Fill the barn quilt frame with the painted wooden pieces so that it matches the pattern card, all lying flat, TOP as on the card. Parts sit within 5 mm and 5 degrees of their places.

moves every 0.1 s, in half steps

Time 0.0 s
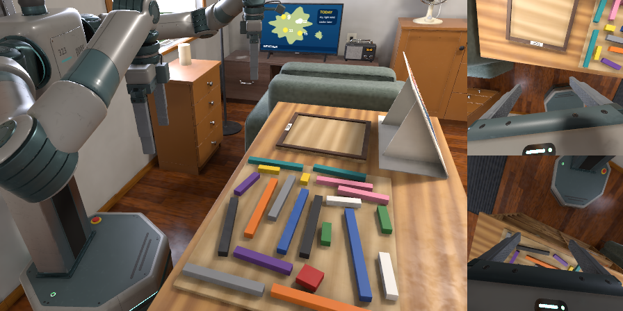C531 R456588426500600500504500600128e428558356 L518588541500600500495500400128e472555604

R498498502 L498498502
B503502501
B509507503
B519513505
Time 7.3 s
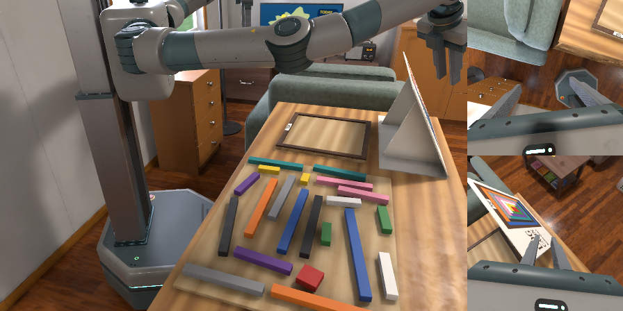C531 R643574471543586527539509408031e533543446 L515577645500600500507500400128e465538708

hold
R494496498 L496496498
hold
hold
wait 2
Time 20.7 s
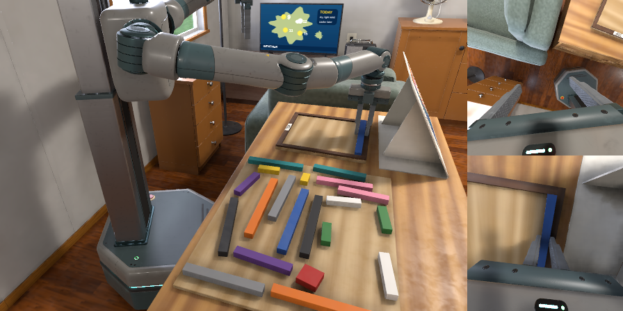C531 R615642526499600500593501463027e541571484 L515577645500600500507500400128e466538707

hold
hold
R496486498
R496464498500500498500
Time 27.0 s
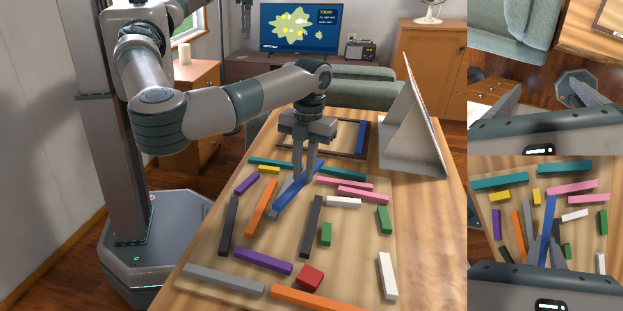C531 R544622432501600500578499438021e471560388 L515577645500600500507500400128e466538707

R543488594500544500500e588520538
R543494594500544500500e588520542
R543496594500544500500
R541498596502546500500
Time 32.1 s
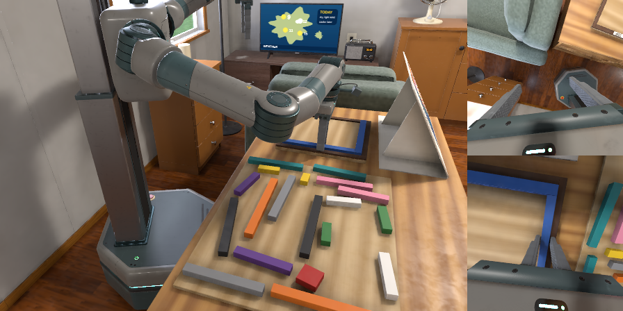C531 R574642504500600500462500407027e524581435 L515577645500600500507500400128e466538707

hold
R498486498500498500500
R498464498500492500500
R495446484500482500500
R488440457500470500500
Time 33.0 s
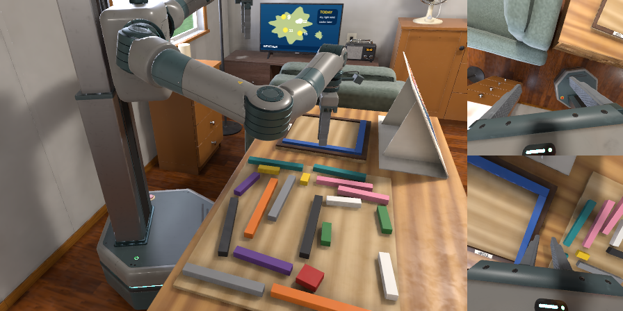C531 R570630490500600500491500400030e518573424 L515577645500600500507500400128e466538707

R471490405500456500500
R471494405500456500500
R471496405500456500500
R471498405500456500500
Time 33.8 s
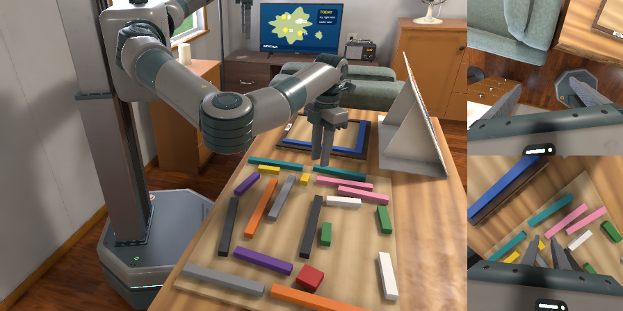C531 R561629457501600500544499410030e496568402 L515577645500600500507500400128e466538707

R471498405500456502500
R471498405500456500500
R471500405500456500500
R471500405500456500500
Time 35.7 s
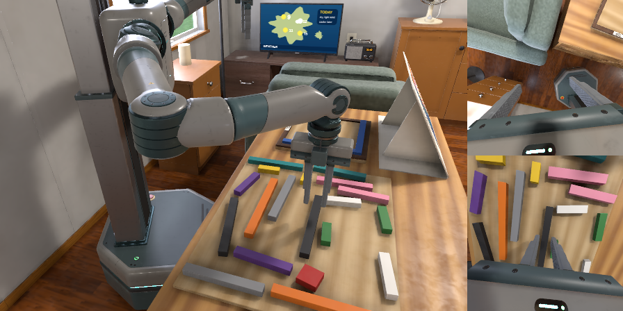C531 R549631416500600500594500465030e469561388 L515577645500600500507500400128e466538707

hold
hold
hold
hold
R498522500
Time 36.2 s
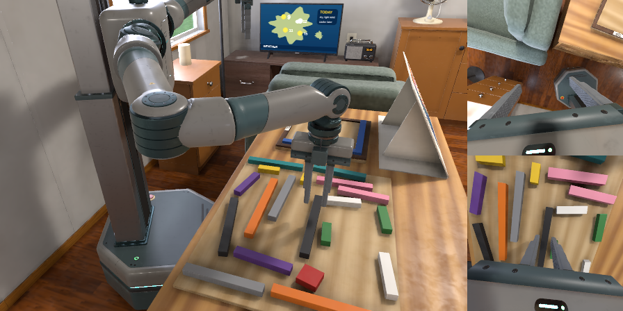C531 R549631417500600500594500465030e469562388 L515577645500600500507500400128e466538707

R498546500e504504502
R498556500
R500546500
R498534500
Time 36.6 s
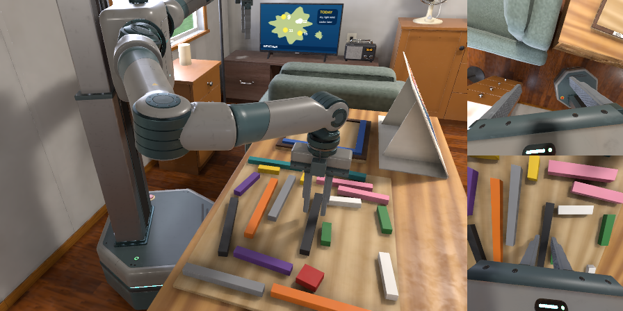C531 R549639417500600500594500465030e470562388 L515577645500600500507500400128e466538707

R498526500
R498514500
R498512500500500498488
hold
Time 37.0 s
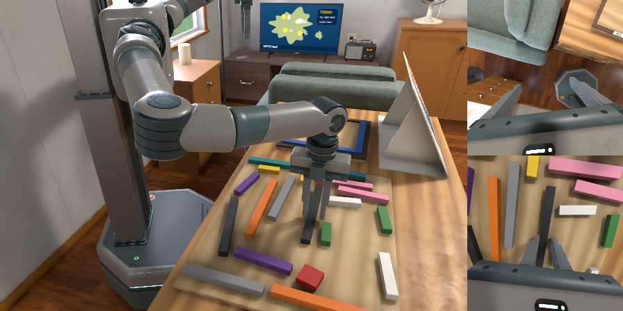C531 R549641417500600500594500465030e470563388 L515577645500600500507500400128e466538707

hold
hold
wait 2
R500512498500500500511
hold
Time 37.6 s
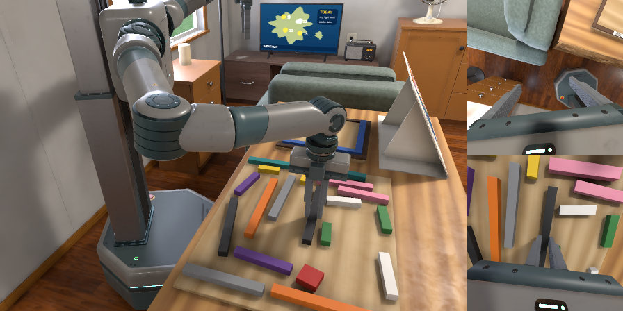C531 R549641417500600500594500465022e470563388 L515577645500600500507500400128e466538707

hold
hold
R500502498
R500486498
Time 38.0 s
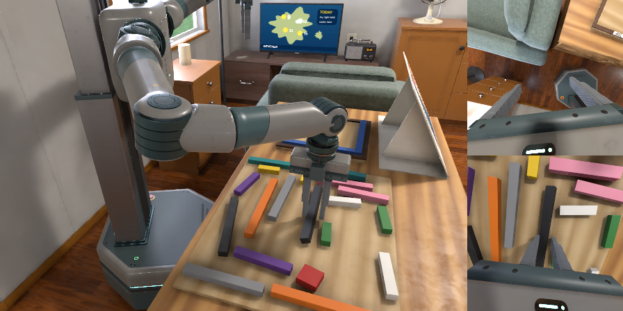C531 R549641417499600500594501465030e470563388 L515577645500600500507500400128e466538707

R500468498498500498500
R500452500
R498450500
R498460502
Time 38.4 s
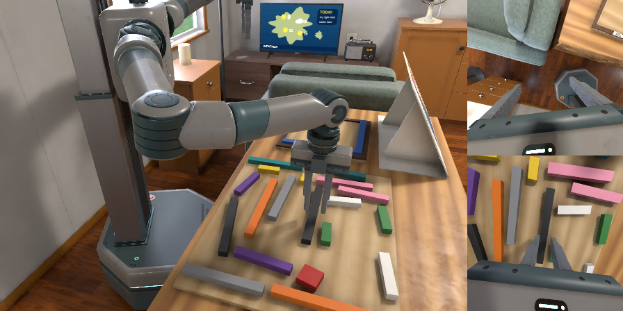C531 R550636417500600500594500466030e469562388 L515577645500600500507500400128e466538707

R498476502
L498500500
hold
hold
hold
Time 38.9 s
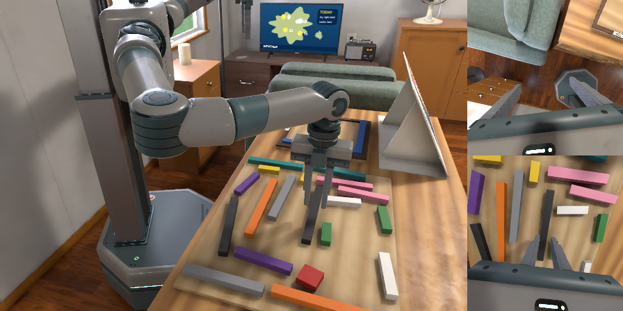C531 R549632417500600500594500466030e469561388 L515577645500600500507500400128e466538707

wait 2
R498496508
R501492514500502500500
R501490522
R501488524
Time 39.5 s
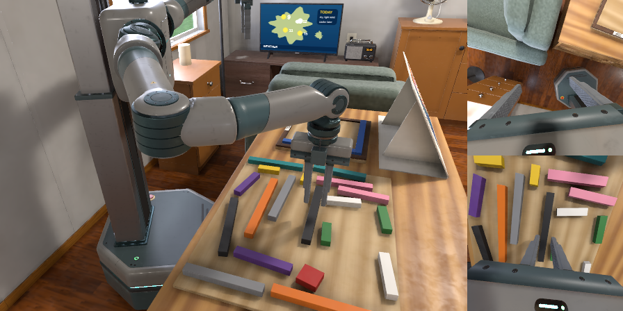C531 R550631419500600500594500465030e470561388 L515577645500600500507500400128e466538707

R499490520
R499492514
R498496508
hold
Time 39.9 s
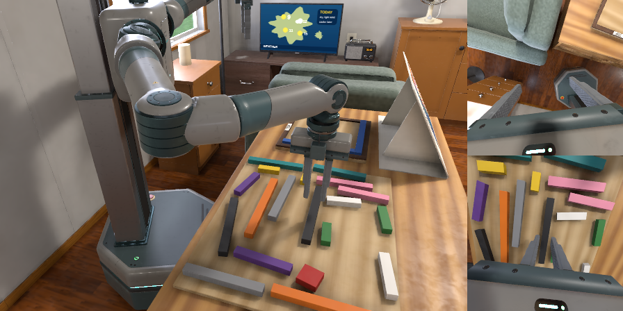C531 R550630421500600500594500465030e471561388 L515577645500600500507500400128e466538707

hold
hold
R500524500502500502500
R500548502
R500560502
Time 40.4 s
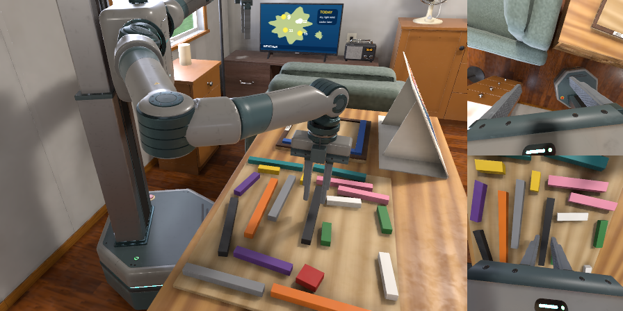C531 R550634422499600500594501465030e472562389 L515577645500600500507500400128e466538707

R500550502
R498536500
R498524500
R498514500
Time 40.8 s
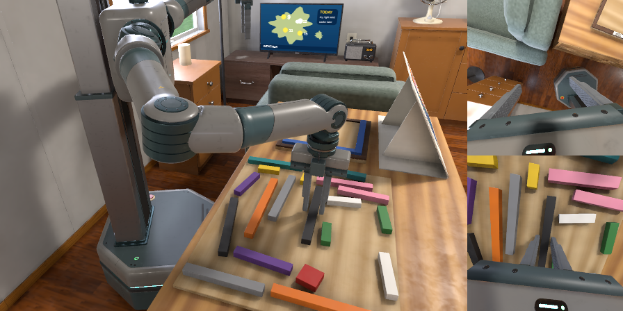C531 R550641422499600501594501465030e472565389 L515577645500600500507500400128e466538707

hold
hold
R498498500500498498489
hold
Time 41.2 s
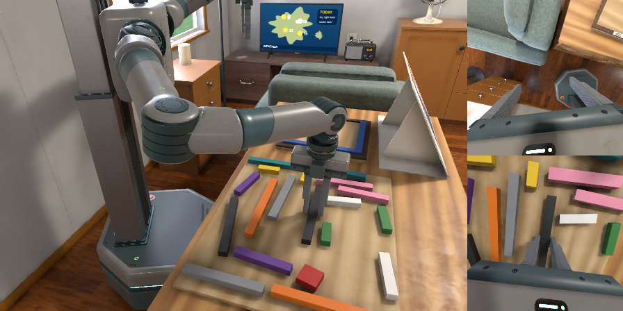C531 R550643422499600501594501465027e472565389 L515577645500600500507500400128e466538707

R498498500500500500500
hold
hold
hold
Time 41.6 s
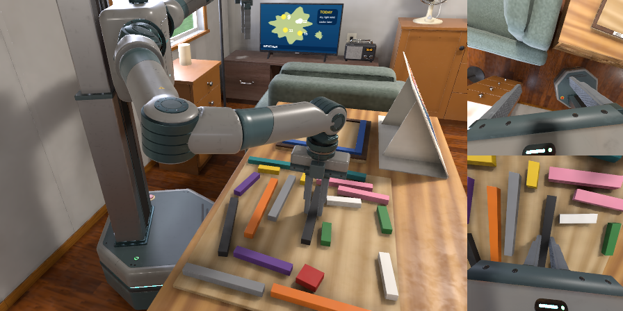C531 R550643422499600501594501465021e472565389 L515577645500600500507500400128e466538707

R498462500
R500426504
R511402521
R522404547
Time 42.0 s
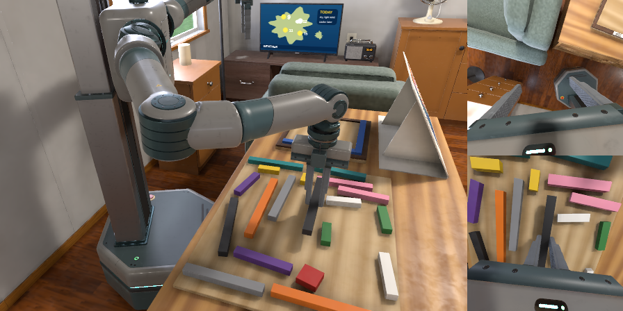C531 R551633422500600501594501465021e472563389 L515577645500600500507500400128e466538707

R538424574e563494525
R549444594498500500500
R553464605
R558476613
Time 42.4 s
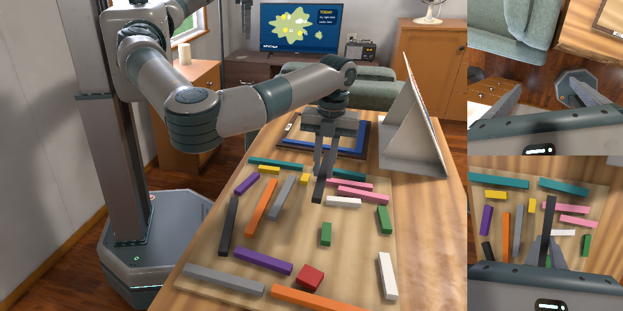C531 R558622437499600500594500465021e485563395 L515577645500600500507500400128e466538707

R560488617
R560494617500502498500
R560498619
R560498617
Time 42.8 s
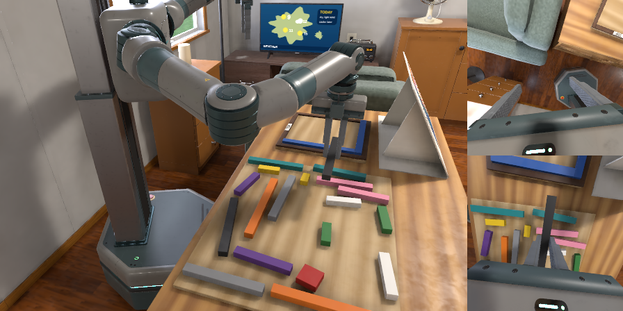C531 R569621457500600500593500464021e502565406 L515577645500600500507500400128e466538707

R560498617
R560498617
R560498619
R560498619
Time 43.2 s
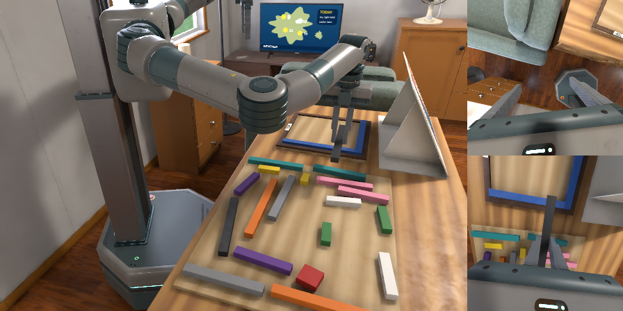C531 R578621475500600500593500464021e518567422 L515577645500600500507500400128e466538707

R560498617
R560498617
R558498615
R558500615500502498500
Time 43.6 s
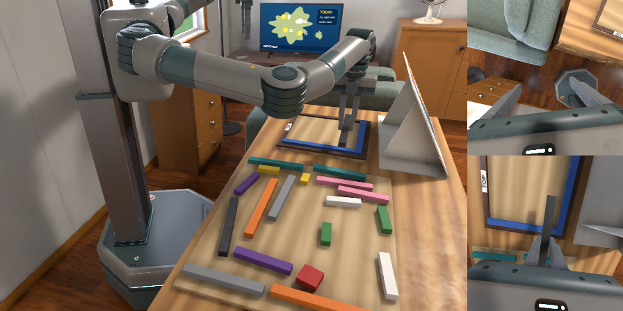C531 R590621499499600500593501464021e530567441 L515577645500600500507500400128e466538707

R558502611
R556504607
R549506594
R540506580
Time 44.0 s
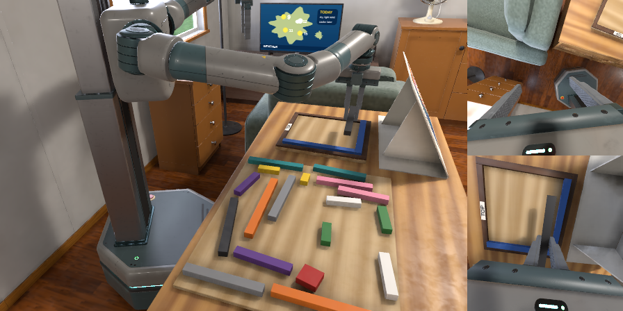C531 R599622516499600499593501463021e538566461 L515577645500600500507500400128e466538707

R529504557
R520502537
R509500518
hold
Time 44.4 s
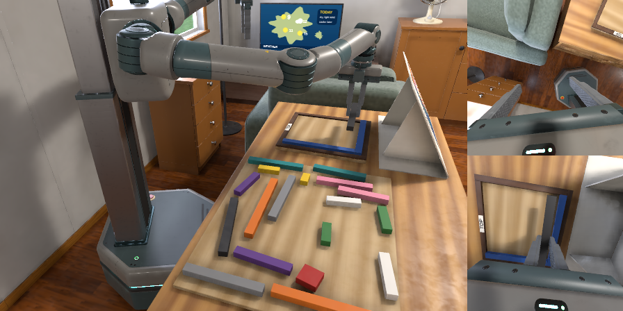C531 R604623526500600499593500463021e540565471 L515577645500600500507500400128e466538707

hold
hold
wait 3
R498498496
hold
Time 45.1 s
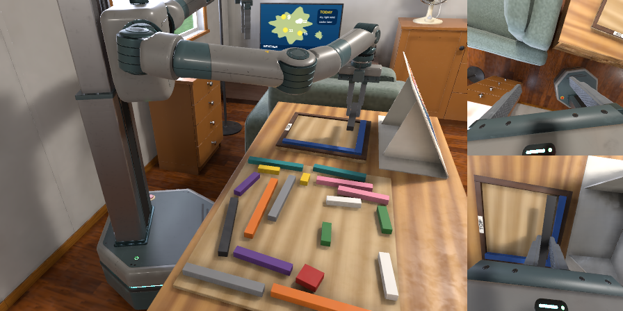C531 R604623526500600499593500463021e540565471 L515577645500600500507500400128e466538707

hold
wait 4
R500534498506500498500
R502570496508502498500
R500590496508502498500
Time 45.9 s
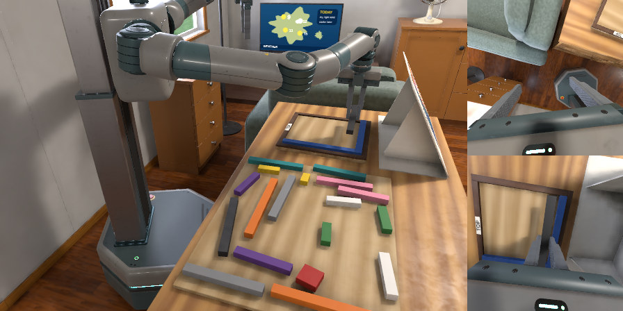C531 R605628526501600502593500463021e540568469 L515577645500600500507500400128e466538707

R500582496
R498560496
R496540496
R496520494
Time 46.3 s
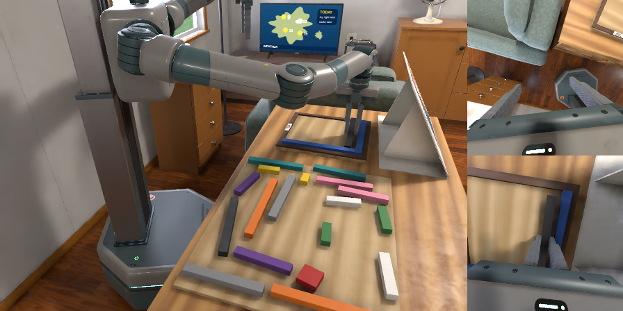C531 R605640526501600503593500462021e538575468 L515577645500600500507500400128e466538708

R496510492
hold
R496502494
hold
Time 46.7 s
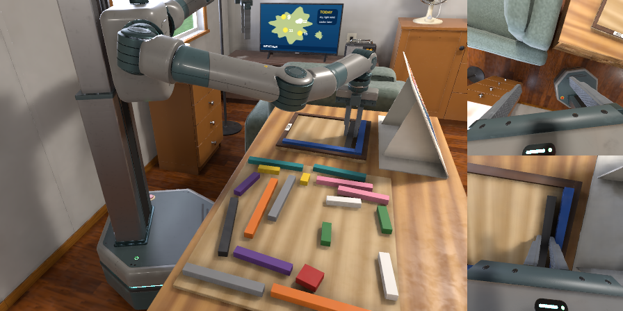C531 R604642525502600503593500462021e538575468 L515577645500600500507500400128e466538707

hold
R498500496
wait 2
R498500496500500500505
hold
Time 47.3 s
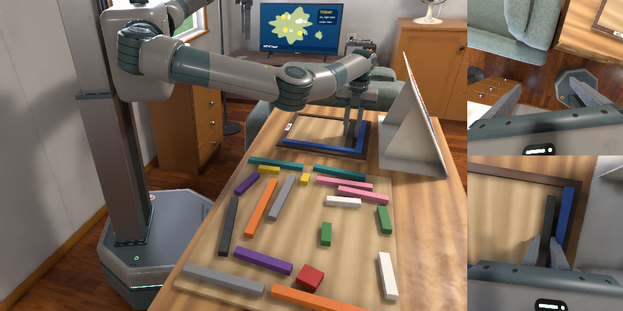C531 R604642525501600503593500462026e538576467 L515577645500600500507500400128e466538707

hold
hold
R498494500496500494500
R496490500487500481500
R498488498478500469500
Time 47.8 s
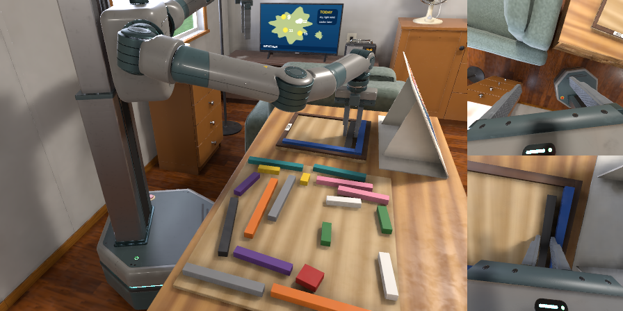C531 R604642525505600501593496462026e538575466 L515577645500600500507500400128e466538707

R498488496478500463500
R504490492484500469500
R513494489493500480500
R519498489498500492500
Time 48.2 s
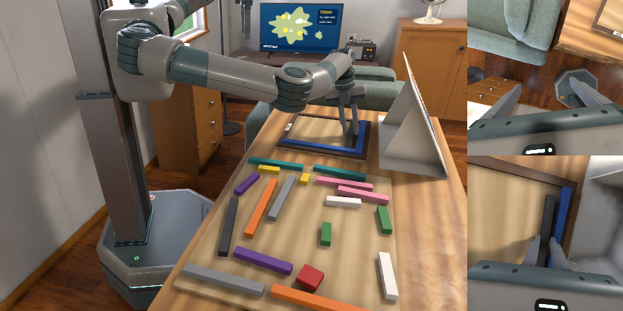C531 R605640524524597490590474464026e537575462 L515577645500600500507500400128e466538707

R517500489
R512500493
R506498494
R500498498
